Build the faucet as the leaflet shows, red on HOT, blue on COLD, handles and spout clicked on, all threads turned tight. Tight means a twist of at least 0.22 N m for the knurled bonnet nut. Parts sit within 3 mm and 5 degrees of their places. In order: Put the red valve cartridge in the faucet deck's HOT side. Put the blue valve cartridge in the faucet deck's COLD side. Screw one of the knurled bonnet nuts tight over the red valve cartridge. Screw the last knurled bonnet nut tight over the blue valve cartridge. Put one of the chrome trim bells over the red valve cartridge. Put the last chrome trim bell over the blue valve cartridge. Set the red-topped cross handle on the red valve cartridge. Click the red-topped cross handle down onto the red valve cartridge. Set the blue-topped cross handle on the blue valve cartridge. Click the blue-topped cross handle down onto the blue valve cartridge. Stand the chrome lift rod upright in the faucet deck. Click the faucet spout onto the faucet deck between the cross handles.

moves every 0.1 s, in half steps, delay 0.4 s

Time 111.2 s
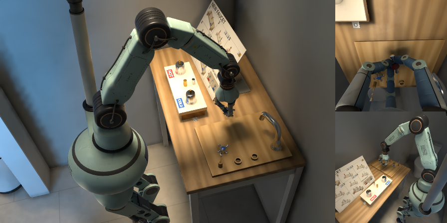C548 R539799520502600502597499477012t500495645i516508646m483509646e475679501

R438472597503452499500
R438474599503452499500
R438476599503452499500
R439478600501452498500
R439482600502452496500
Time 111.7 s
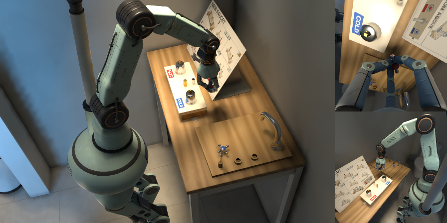C548 R522790547503600503598497522012t500494645i516508646m483508646e463674507

R439486600503452497500
R439492600503452499500
R438502597501452498500m512496495
R448514582501460498500
R465526557501472498500
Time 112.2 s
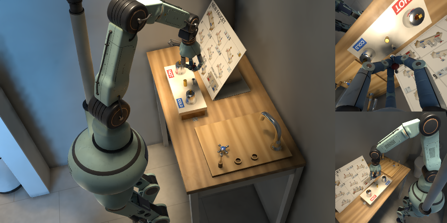C548 R505784574504600505578494563012t500494645i516508646m483508646e458674514

R481524531503484499500
R493512510
hold
hold
hold
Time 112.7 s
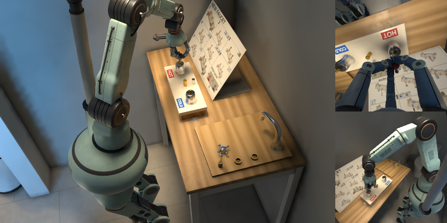C548 R493788593504600506554493584012t500494645i516508646m483508646e457677525

R499506502501498498500
R497512501502498496500
R498518499502498496500
R500522500
R500524500
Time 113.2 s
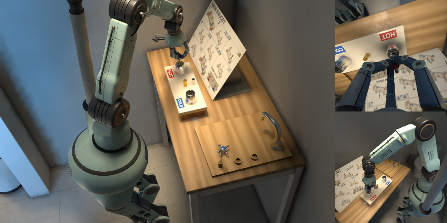C548 R493789593505600507553492584012t500494645i516508646m483508646e457677525

R500520500
R500512500t500503499i488496494
hold
hold
Rt500502499i494498497m506498497
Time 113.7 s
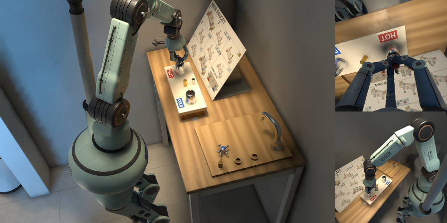C548 R493795593506600508552490585012t500494645i516508646m483508646e458679527

R500500500t500500499i500500501m501500500
R500498500t500498500i502501500m498501500
R502494501t500496500i503502500m496502500
R502486501499500502500t500487501i505504500m495504500
R503478503497500503500i505505500
R508478510490500507500i502502500m500501500
R510482516486500511500t500496500i497499500m504499500
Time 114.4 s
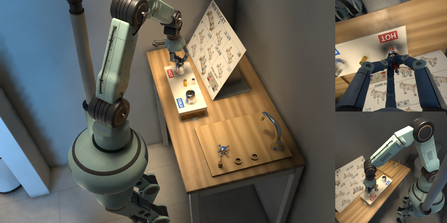C548 R493794593506600508552490585017t500492646i518509646m481509646e458679527

R508492512490500508500t500498500
hold
R500500500
hold
Rt500504500i496498500m504498500
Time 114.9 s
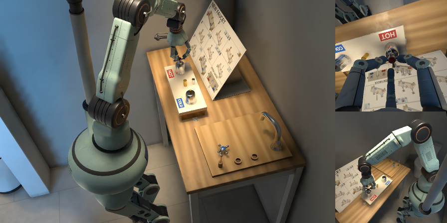C548 R495790595500600500552500585028t500480646i520511646m481511646e460681530

hold
Rt500504500i496498500m504498500
Rt500504500i496498500m504498500
Rt500504500i496498500m504498500
Rt500504500i496498500m504497500
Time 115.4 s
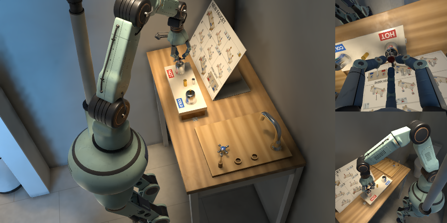C548 R495790595500600500552500585021t500482646i516509646m484509646e460681530

Rt500504500i496497500m504497500
Rt500504500i496497500m504497500
Rt500504500i496497500m504498500
Rt500504500i495498500m504498500
Rt500504500i495498500m504498500
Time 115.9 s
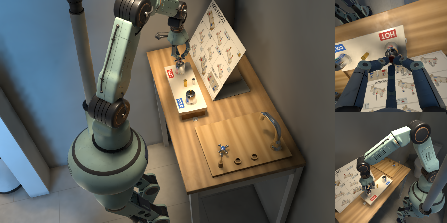C548 R495790595500600500552500585009t500487646i511506647m489506647e460681530

Rt500505500i496498500m504498500
Rt500505498i493496496m507496496
R500506500i493496496m507496496
R500514500t500505497
R500518500t500505498
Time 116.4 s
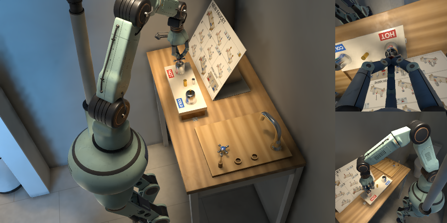C548 R495790595500600500552500585000t500492647i507504648m493504648e460681530

R499522497
R499530497
R499536497t500521487i474485480m526485480
R501538498t500535471i459477455m541477454
R501540498t500543458i454474434m546474434
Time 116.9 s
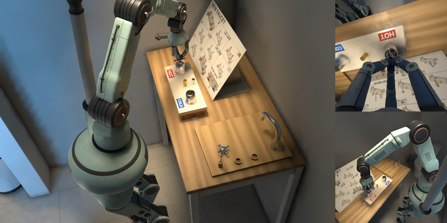C548 R495791595500600501552499585000t500492647i506503647m493503647e460681530

R501540498t500541459i454474435m544475436
Rt500540461i455474436m544474437
R503528499m544474438
R503516497i455474437
R503504497
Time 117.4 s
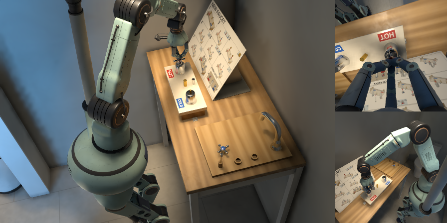C548 R494791595500600501552499585000t500495645i505504645m496503645e461682531

R502492496
R502490496
R500494500
hold
hold
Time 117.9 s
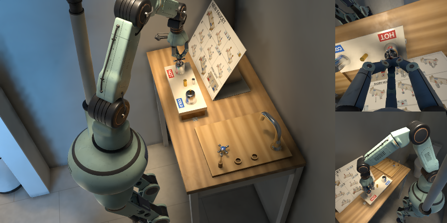C548 R494791595500600500552500585000t500495644i505503645m496503645e460682530

R499500497501502498500t500539463i456474438m543474439
R498500495503502497500t500528476i463478459m536478459
R496500494506500496500t500503494i489493489m510494489
R494502493506500496500t500483502i513507501m487508501
R494502493506500496500t500482502i517509502m483510502
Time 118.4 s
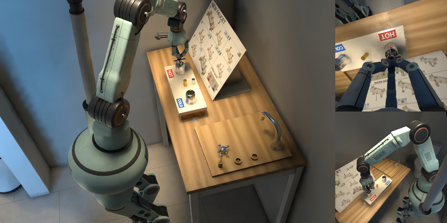C548 R494790595500600500553500585000t500495645i505503645m496503645e460681530

R494500493507500494500i516509503
R494500493504500495500i510506502m490506502
R495502496503500497500t500498500i503502500
R499512497m499500500
R501522498
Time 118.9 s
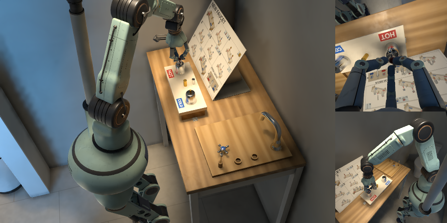C548 R493790593505600506553492585026t500478646i518509646m483510646e458678526

R500526500
R500522500i499500500m501500500
R500512500t500501500m501500500
hold
hold
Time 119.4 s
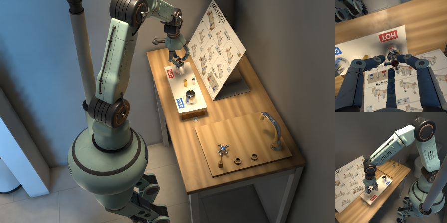C548 R493793593506600508553490584032t500476646i521511646m479512647e458678526

hold
Rt500504500i496498500m504497500
hold
Rt500504500i496498500m504497500
Rt500504500i498499500m502499500
Rt500504501i500501500m501500500
Rt500504500
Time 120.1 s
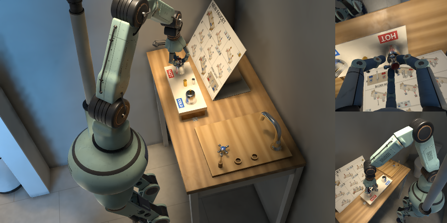C548 R493795593506600508553490584027t500479646i519510647m481511647e458679527

Rt500505500
Rt500505500
Rt500505500
Rt500505500i499500500
Rt500505500
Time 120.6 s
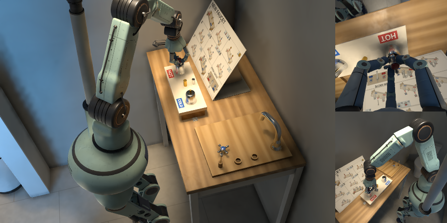C548 R493795593506600508553490584022t500485647i518510647m482510647e458679527

Rt500505500
Rt500501500i497499499m503498499
Rt500503498i493496497m508496497
Rt500505496i491495495m510494495
Ri491495496
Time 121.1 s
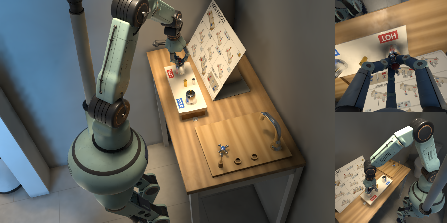C548 R493795593506600508553490584016t500493647i518510647m482510647e458679527

R500498500
R500496500m509496496
R500494500t500504498i492497497
R500492500m509497496
R500492500501500498500i491496496m510496496
Rt500505497i490496495m511496495
Rt500506497i488496495m512496495
hold
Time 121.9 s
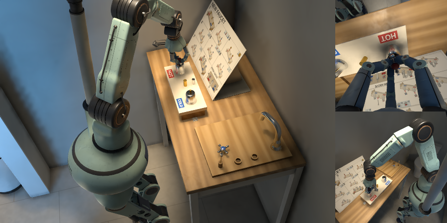C548 R493795593506600507553491584013t500494646i517509646m483508647e458679527

hold
R500496500t500503499i494499498m506498498
R500494500t500499500i501500500m500500499
R500494500t500498500i502501500m498501500
R500490500t500496500i504503500m496503500
R502480496t500486500i508506500m492506500
R504468486505504498500t500486501i505505500m495504500
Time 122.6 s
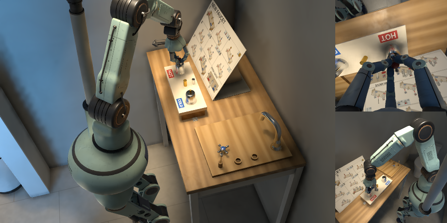C548 R493794593506599508553490584013t500494646i517507646m484507647e458679526

R514464456514514493500i500502500m500502500
R524470423520522489500t500495500i497500500
R533482399524530487500t500498500
R537494385524534487500m501500500
R538502381519536487500
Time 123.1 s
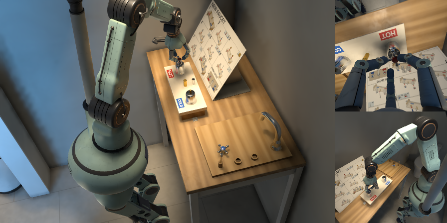C548 R494788589509599512556484581032t500479646i523512646m478512646e455674519

R538506383512538488500
R539512384505538494500
R541514385503536499500
R542518383500536500500
R542520383498538499500
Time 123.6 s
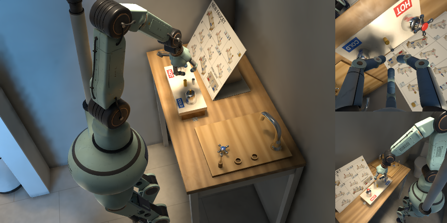C548 R504786562525593526573464558030t500478646i520511646m480511646e447668500

R542524383497538501500
R544526384497538503500
R544528384495536506500
R545530382494536513500
R545536382494536524500
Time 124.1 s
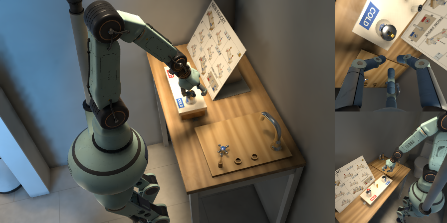C548 R516791527535592517589461526030t500478646i520511646m480511646e443666493

R545540386495536531500
R543546396496534538500
R538550407496530538500
R527550435498520530500
R517544464498512519500
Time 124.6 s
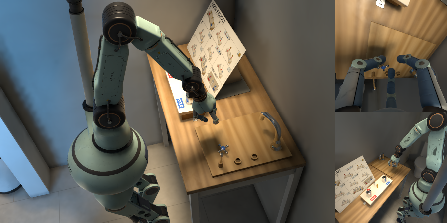C548 R527800496523597503597477496030t500478646i520511646m480512646e459670492

R507526485
hold
R500500500500500500500
R500500500
hold
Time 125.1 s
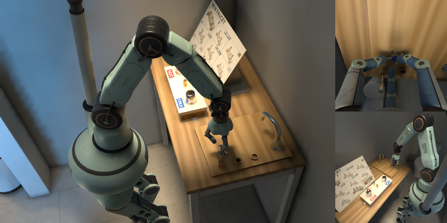C548 R533811481500600500598500479030t500478646i520511646m480512646e479680487

R500502500
R500510500500494500500
R501520498500492500500
R503526499500494500500
R502530501
R500530500
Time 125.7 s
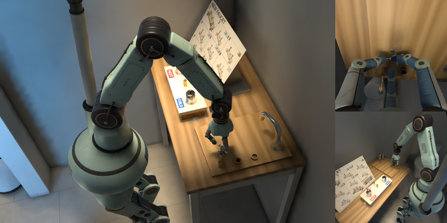C548 R533811481500600500598500480030t500478646i520511646m480512646e480680487

R500522500
R500512500
R500504500
hold
hold
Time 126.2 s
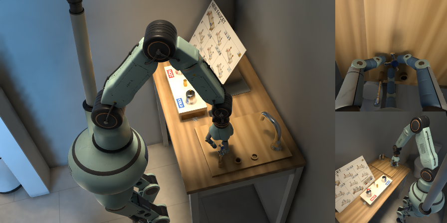C548 R533819480500600500599500483030t500478646i520511646m480512646e485684487

Rt500504500i496498500m504498500
hold
Rt500504500m504498500
Rt500504500i500501500m500499500
Rt500504500i500501500m500500499
Rt500504500m500501500
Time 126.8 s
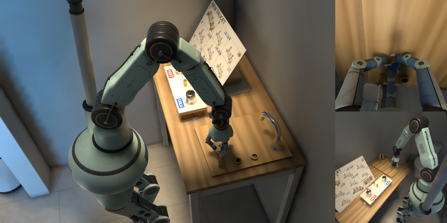C548 R533820480500600500599500483025t500480646i518510646m482510647e485684487

Rt500504500
Rt500504500
Rt500504500
Rt500504500
Rt500504500
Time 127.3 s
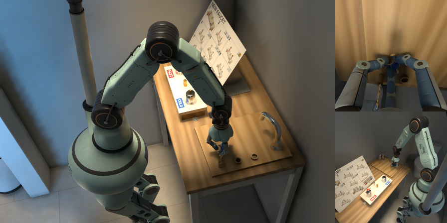C548 R533820480500600500599500483022t500486646i518511647m482511647e485684487

Rt500504500
Rt500504500
Rt500500499i499499499m502499499
Rt500502498i494496497m506496497
Rt500505496i490494495m510494495
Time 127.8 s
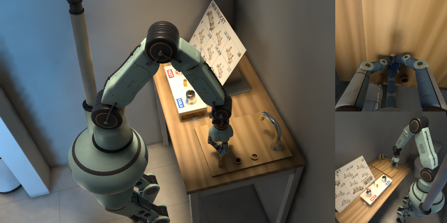C548 R533820480500600500599500483018t500492646i518511647m482511647e485684487

R499496502t500507497i489494495m512493495
R497478507500496500500
R493456516500492500500m511495495
R483442538500478500500
R470436561503466499500m510496495
R463438577503458499500
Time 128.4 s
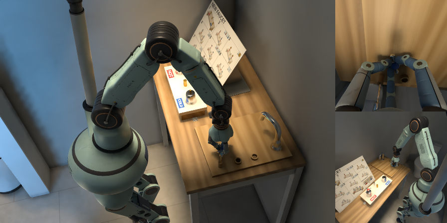C548 R533819481500600500599500484012t500495645i517509646m484508646e484683487

R460444583503454499500m510497495
R459448585503452497500
R459452587503450497500
R458456588503450499500
R457458590503450499500
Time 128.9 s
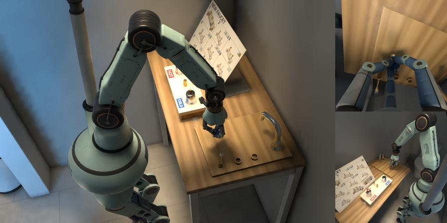C548 R526803496501600501599499512012t500495645i517508646m484508646e467673493

R458462593503448497500
R455466594503448497500i489496495m511496495
R457476590503450497500
R461484586503452497500
R469502567503462497500
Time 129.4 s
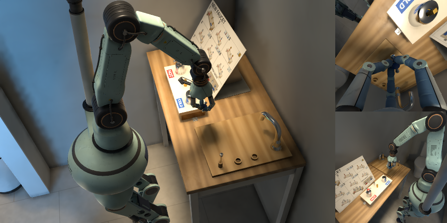C548 R514790520503600503583496556012t500495645i517508646m484509646e451668496

R480516544503476499500
R491514520502488501500
hold
hold
R500500500i489497495m511497495
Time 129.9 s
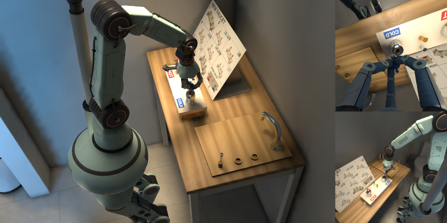C548 R504787541504600506554492584012t500495645i517509646m484509646e449668498

R500502500501500498500
R502506501502500495500
R501512498504502491500
R501518498
R500522500
